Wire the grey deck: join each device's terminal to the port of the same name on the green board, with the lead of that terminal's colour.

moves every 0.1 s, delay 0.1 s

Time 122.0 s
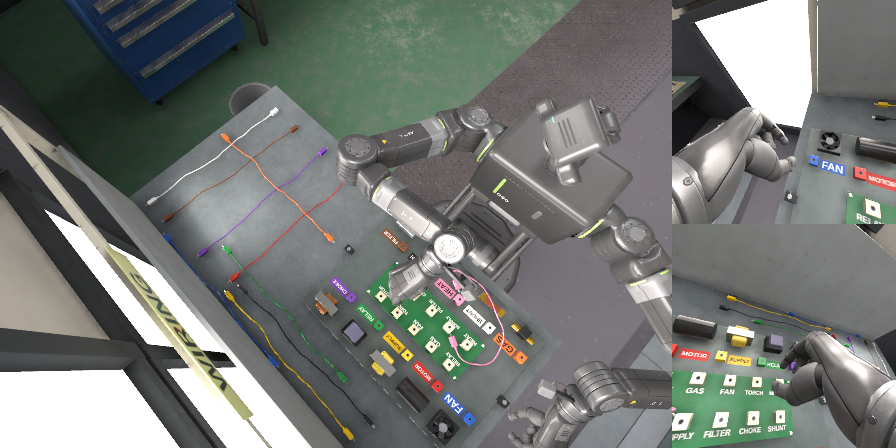C571 R547754286505599484407499464011t515528624i516565625m506544574r490540566l479539560e519716365 L600751214463593507518500598011t515472624i515435625m506456574r490460566l478461560e699729237

B491538441
B493531452
B495523464
B496514478
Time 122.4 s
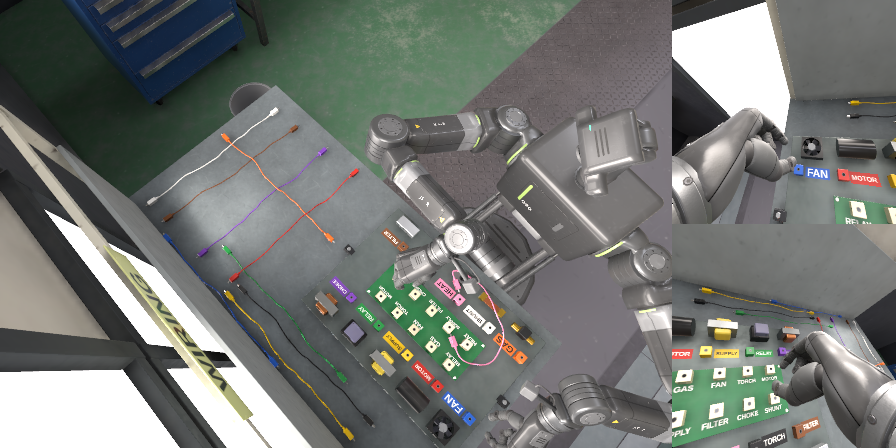C571 R549754295502599484402499481011t515528624i516565625m506544574r490540566l479539560e535717379 L588751214465593513535500594011t515472624i515435625m506456574r490460566l478461560e688729219

hold
hold
hold
hold
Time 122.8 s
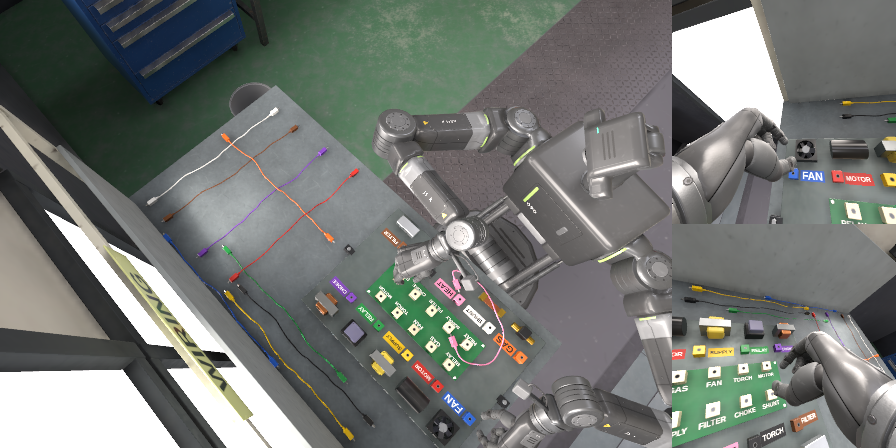C571 R549754297502599484401499484011t515528624i516565625m506544574r490540566l479539560e539717381 L585751215466593514538500592011t515472624i515435625m506456574r490460566l478461560e686729216

hold
hold
hold
hold
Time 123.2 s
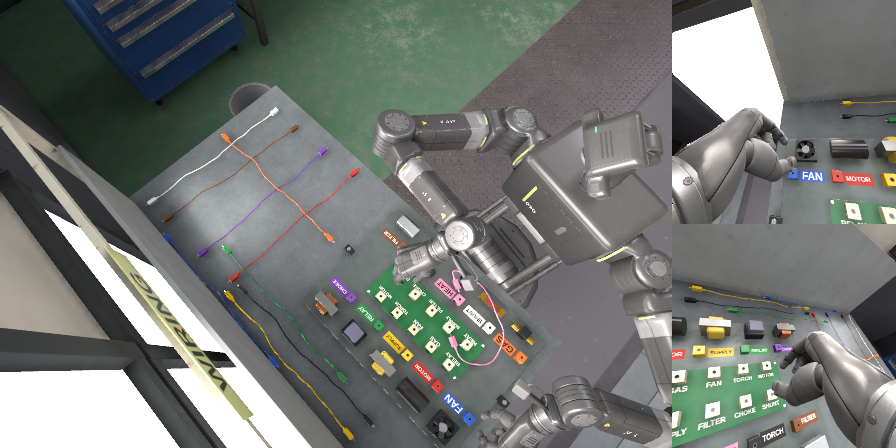C571 R549754296502599484401499484011t515528624i516565625m506544574r490540566l479539560e538717381 L585751215466593515538500592011t515472624i515435625m506456574r490460566l478461560e686729216

R501500501
R504500498
R509500492501499500500
R521501481503497501500e510485468
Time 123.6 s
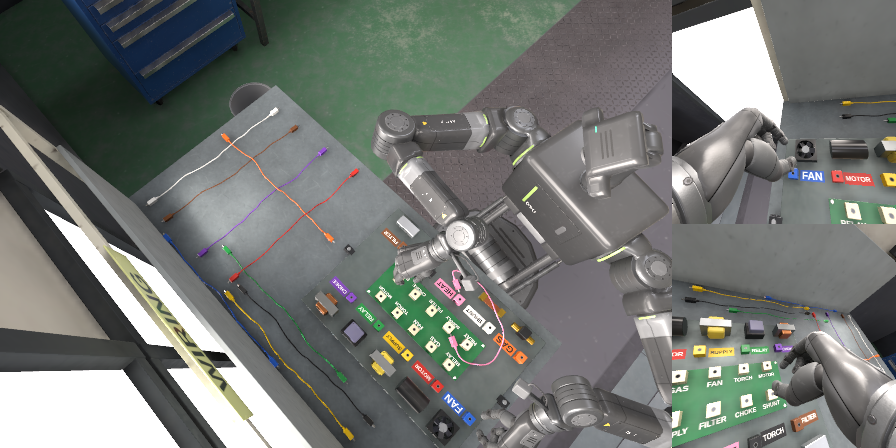C571 R549754296502599484401499484011t515528624i516565625m506544574r490540566l479539560e539717380 L585751215466593514538500592011t515472624i515435625m506456574r490460566l478461560e686729216

R533504469505496501500e517480452 L500499502
R542507460505495501500e524483441 L499499502
R545513457506494501500e530487438 L497499503
R544519457506494501500e534494439 L496498504
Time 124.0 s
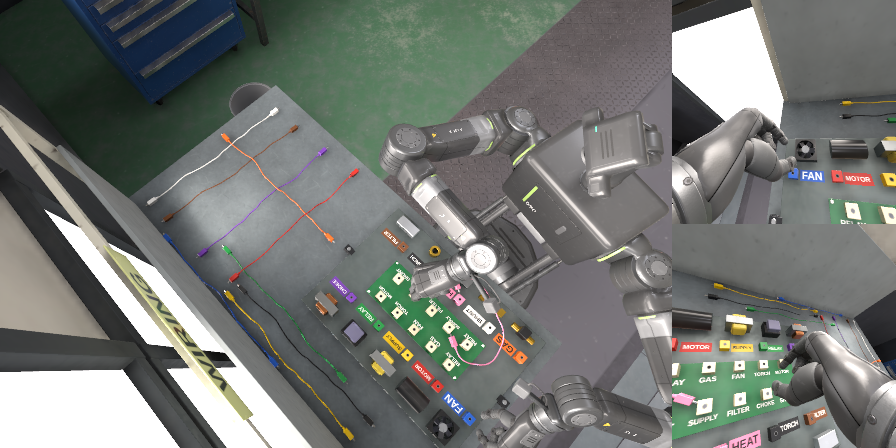C571 R561756284502599490402500479011t515528624i516565625m506544574r490540566l479539560e544711364 L585751215466593515538500592011t515472624i515435625m506456574r490460566l478461560e686729216

R542525459505495501500e535507442 L496498504
R538534464504496501500e532524448 L497499504
R531541472503496501500 L498499503
R519542484
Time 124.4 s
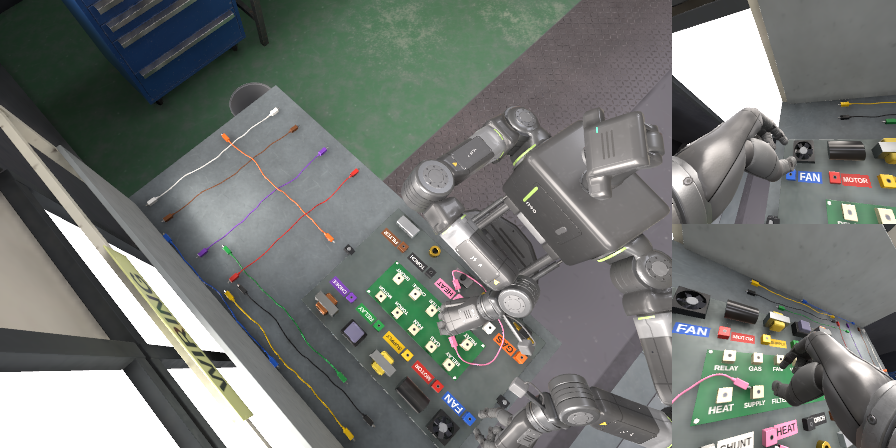C571 R578767267501600498404500472011t515528624i516565625m506544574r490540566l479539560e557712341 L584751215466593514538500592011t515472624i515435625m506456574r490460566l478461560e684729216

R507536494e507534486
R501524501e502529493
R500513502500500500500e502518496
R500503502
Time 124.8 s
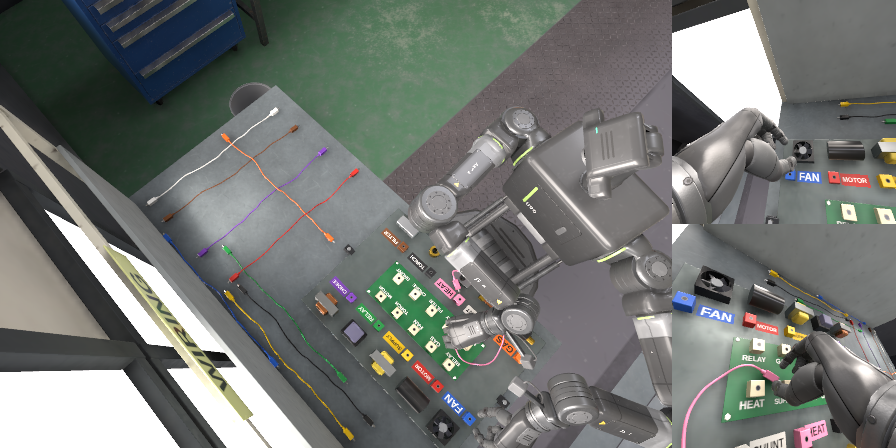C571 R583782262500600500405500470011t515528624i516565625m506544574r490540566l479539560e560725335 L583751216466593515538500592011t515472624i515435625m506456574r490460566l478461560e683729216

hold
hold
hold
hold
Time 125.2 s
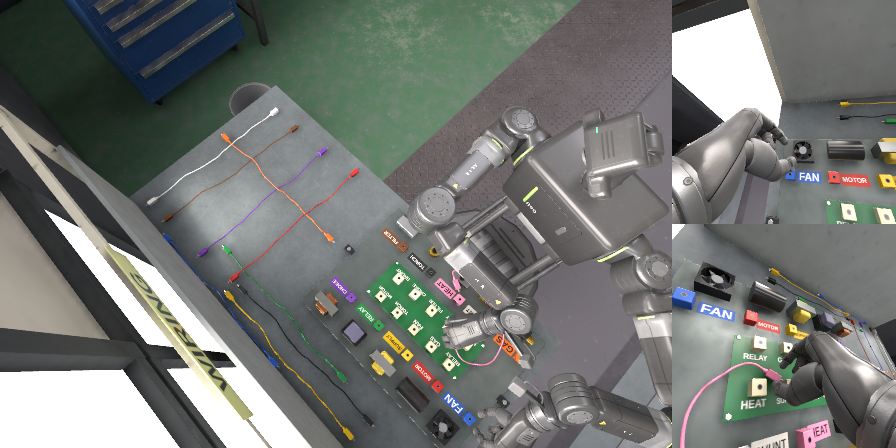C571 R583783262500600500405500470011t515528624i516565625m506544574r490540566l479539560e560726335 L583751216466593514538500592011t515472624i515435625m506456574r490460566l478461560e684729216

hold
R500499502 L499499502
R499499503 L499498503
L499498504
hold
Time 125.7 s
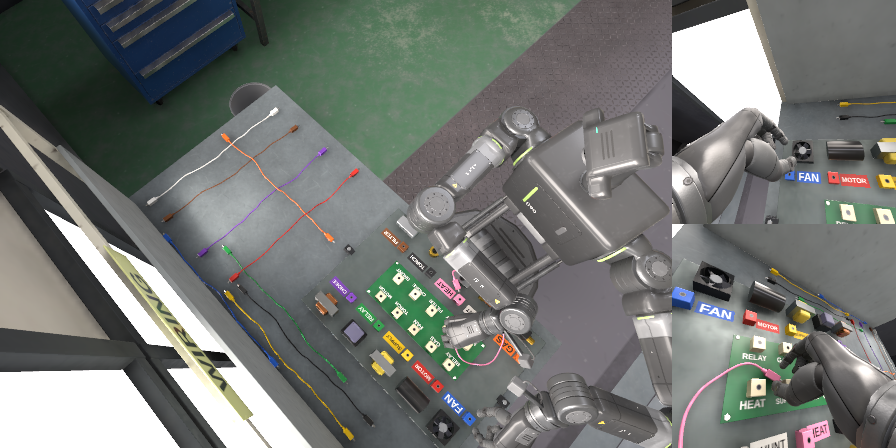C571 R582783262500600500405500470011t515528624i516565625m506544574r490540566l479539560e560726335 L583751216466593514538500592011t515472624i515435625m506456574r490460566l478461560e683729216

hold
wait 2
R501501501
R501504501
R501506501
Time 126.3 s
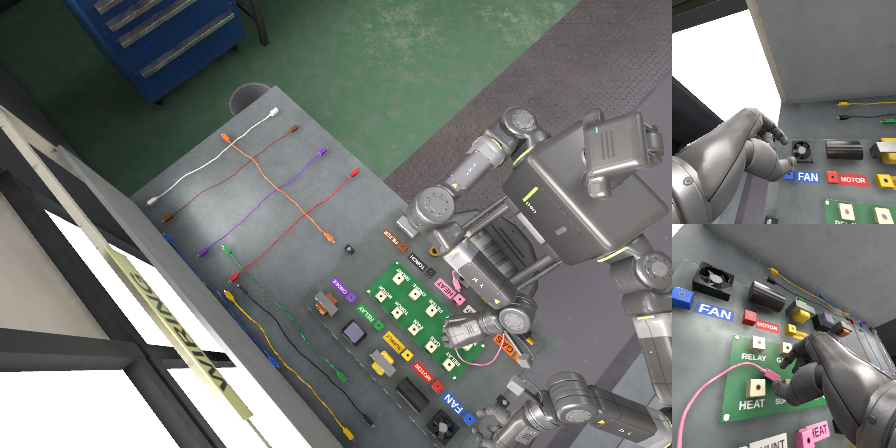C571 R582783262500600500405500470011t515528624i516565625m506544574r490540566l479539560e560726335 L583751216466593514538500592011t515472624i515435625m506456574r490460566l478461560e683729216

R501506501
R501505500
R501505500e504509496
R501505501e504511496
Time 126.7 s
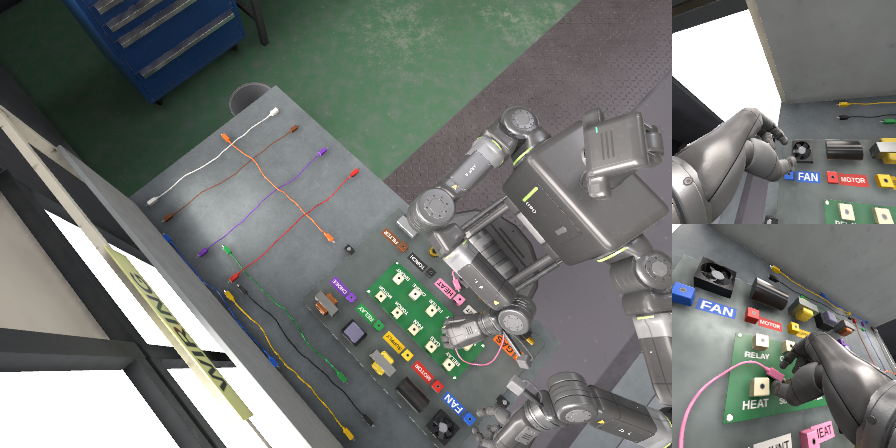C571 R583786262500600500405500470011t515528624i516565625m506544574r490540566l479539560e560727334 L583751216466593514538500592011t515472624i515435625m506456574r490460566l478461560e683729216

R501505502e503512497
R500504502e503511497
Re503508497
R500500501
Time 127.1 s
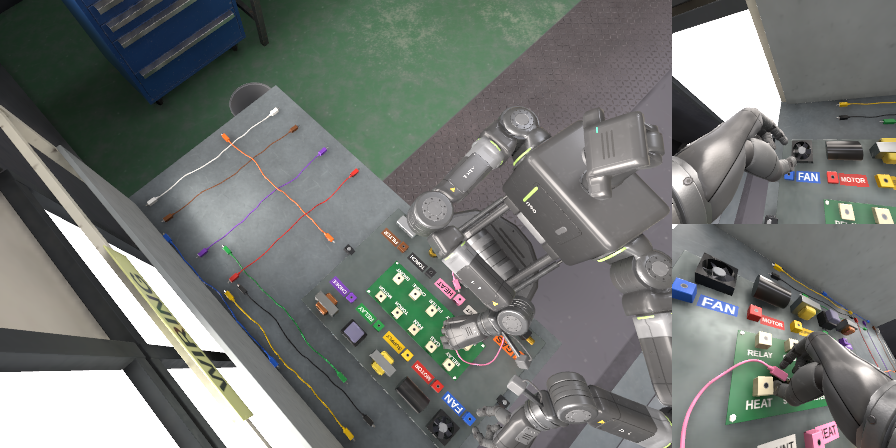C571 R583788262500600500405500470011t515528624i516565625m506544574r490540566l479539560e560732334 L583751216466593514538500592011t515472624i515435625m506456574r490460566l478461560e683729216

Ri499500500
hold
L500499501
hold
Rt500504500i500496500
hold
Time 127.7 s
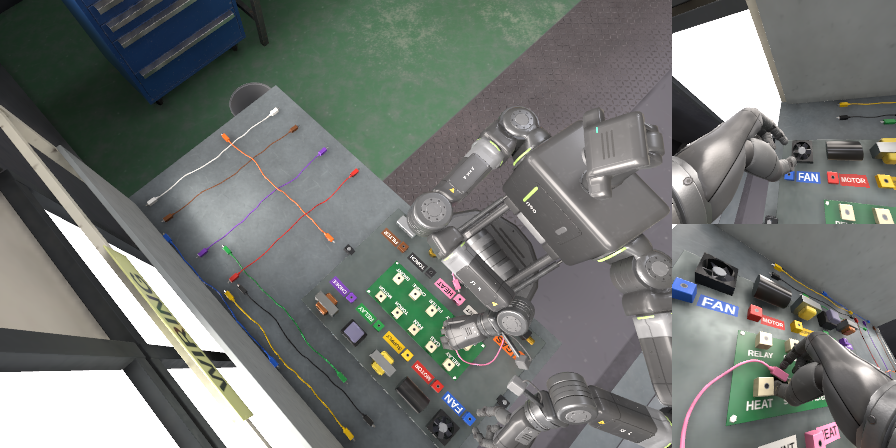C571 R583788262500600500405500470011t515528624i515565625m506544574r490540566l479539560e560732334 L583751216466593514538500592011t515472624i515435625m506456574r490460566l478461560e683729216

Rt500504500
Rt500504500i501495500
hold
Rt500504500i501495500
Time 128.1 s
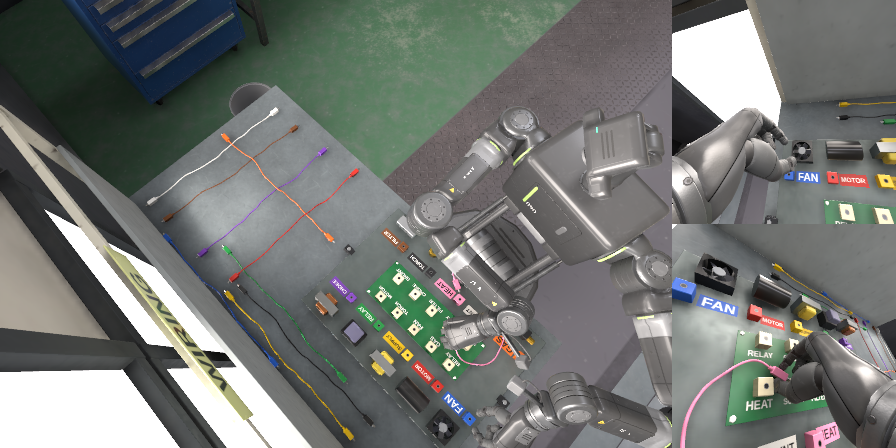C571 R583788262500600500405500470005t515533624i515561625m506544574r490540566l479539560e560732334 L583751216466593514538500592011t515472624i515435625m506456574r490460566l478461560e683729216

Rt500501499i500497499
Rt500507498i501491497m500500498r500500499l500500499
Rt501514495i502485494m500500497r500500497l500500497
Rt502516495i503484494m500500497l501500497
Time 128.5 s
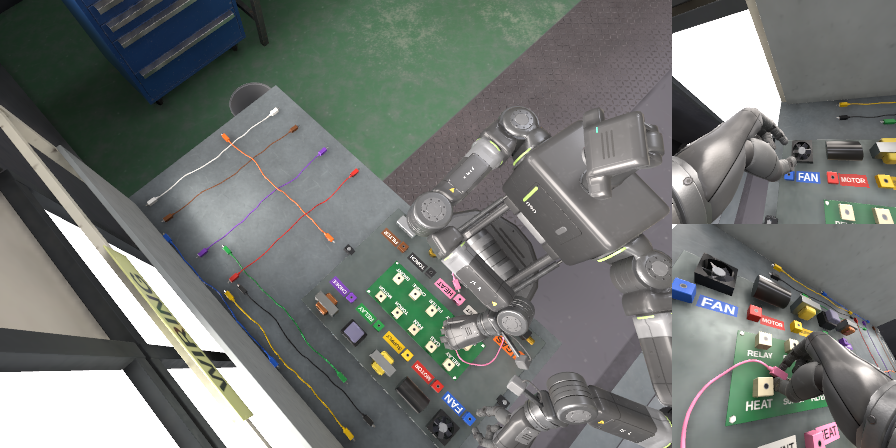C571 R583788262500600500405500470002t515534624i516559625m506544574r490540566l479539559e560732334 L583751216466593515538500592011t515472624i515435625m506456574r490460566l478461560e683729216

Rt502516494i503484494m500500497r500500497
Rm500500497r500500497l501501497
Rm500500497
Rt501515495m500500497r500500497
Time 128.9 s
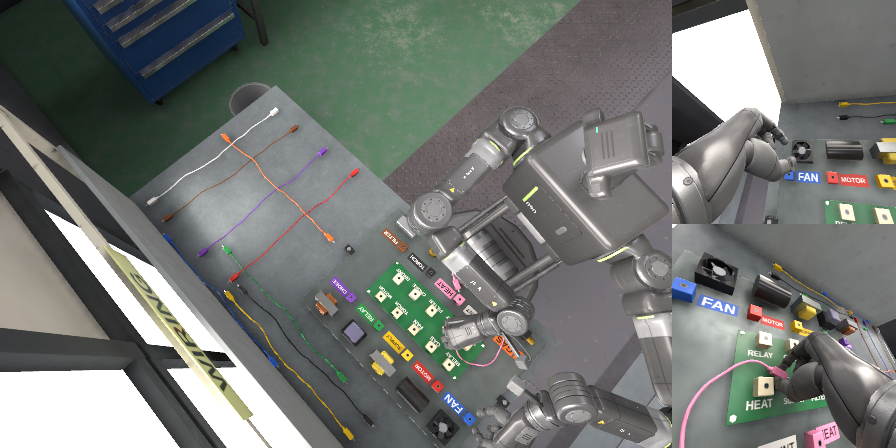C571 R583788262500600500405500470000t515536624i516558625m506544570r490540562l479539556e560732334 L583751216466593514538500592011t515472624i515435625m506456574r490460566l478461560e683729216

Rm500500497r500501497l500500498
R500499502
Rt502515495m500500497r500501498l500500498
hold
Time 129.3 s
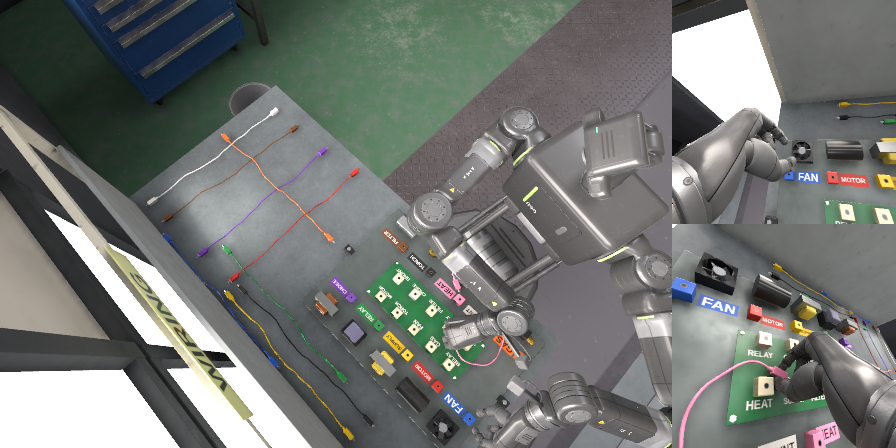C571 R583788262500600500405500470000t515536624i516558625m506544567r490541559l479540553e560732334 L583751216466593514538500592011t515472624i515435625m506456574r490460566l478461560e683729216

Rm500500497r499501498l500501499
hold
hold
R501493502m500501499r500501499l500501499
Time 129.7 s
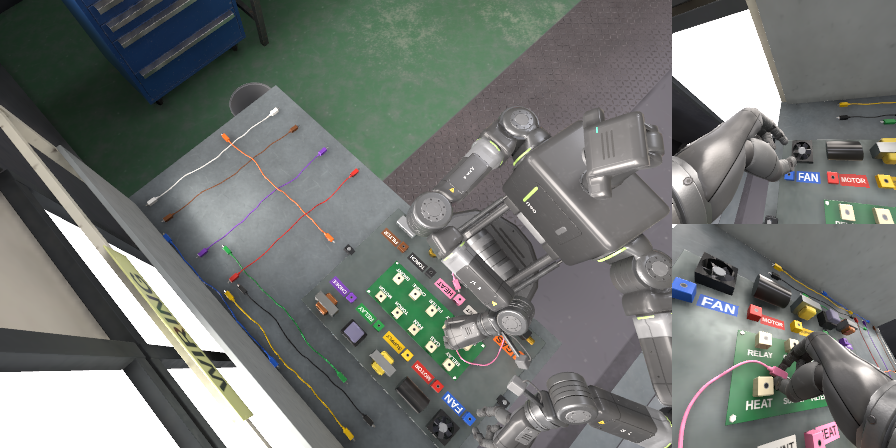C571 R583788262500600500405500470000t515536624i516558625m507544563r490542557l478541552e560732334 L583751216466593514538500592011t515472624i515435625m506456574r490460566l478461560e683729216

R501486503
R501471507498498500500
R500458513495495499500e490478511
R500450522491488496500e478467528
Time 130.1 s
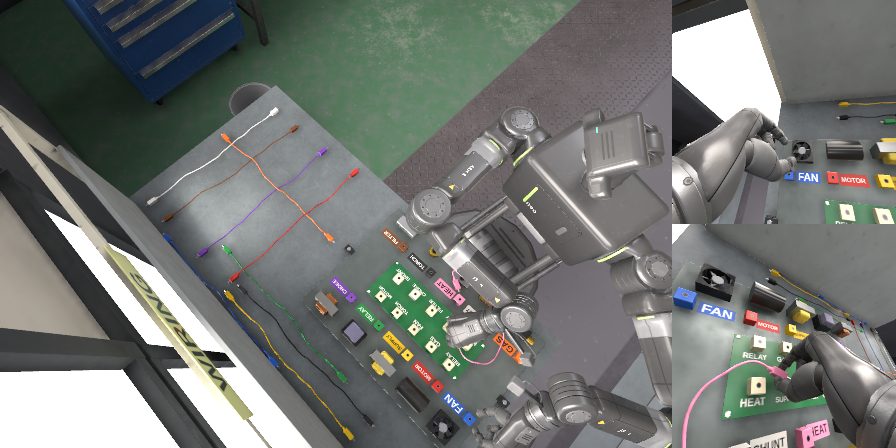C571 R583780263500600498405500469001t515536624i516558625m507545563r490542556l478542551e559729335 L583751216466593515538500592011t515472624i515435625m506456574r490460566l478461560e683729216

R501450530487482493500e469470545
R501452535484478491500e465484557
R501455535484477489500e467505560
R500455535485477488500
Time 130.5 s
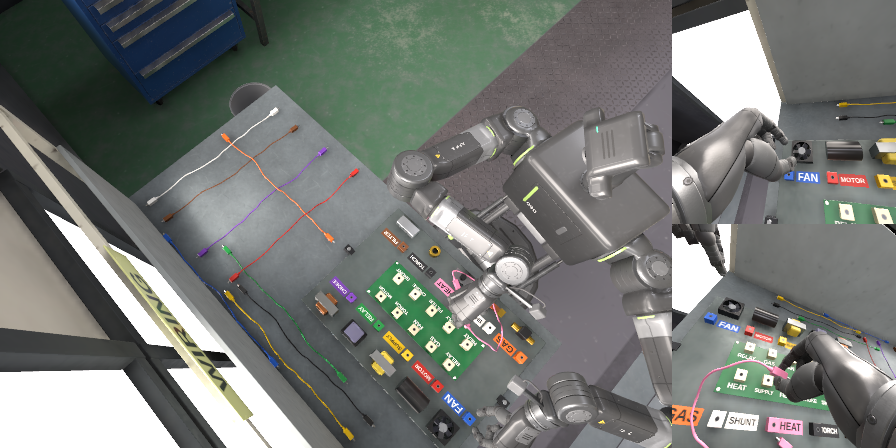C571 R584760274512597481416500446001t515536624i516558625m507545563r490542556l478542551e547718353 L583751216466593514538500592011t515472624i515435625m506456574r490460566l478461560e683729216

R500452534486478487500
R500449533488479487500
R501447530490481487500
R501444527492484489500
